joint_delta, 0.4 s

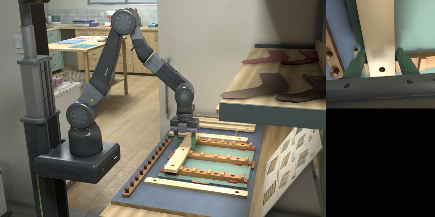R joints -11 35 97 0 48 -79, 505 19 56, 0 0 -100, 100 -1 0, 58. Torso joints 444. Base. Camera 858 -1387 685, -29 91 -30, 96 30 -2

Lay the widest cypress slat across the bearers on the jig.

R500494497500509500506 B500500500
